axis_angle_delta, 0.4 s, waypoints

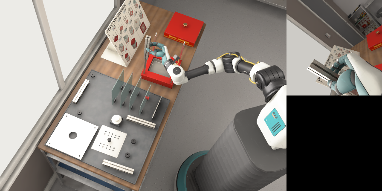R 382 -673 301, 79 -61 -2, -61 -79 -2, 20, tips 15 28 124, 24 63 126, 6 64 125, -10 42 56, -22 42 51. Base. Camera 840 318 1583, -22 -47 -86, -95 30 8

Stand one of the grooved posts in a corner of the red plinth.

position: -0.3 0.2 -10.8; rotation: -0.85 -0.51 -0.07 1.7; gripper: 0.6; thumb: 0.4 2.4 -0.8; index: -0.2 -1.4 -0.5; middle: 0.0 -1.1 -0.4; ring: 0.0 0.0 0.0; little: 0.0 0.0 0.0
base: 0.0 0.0 0.0
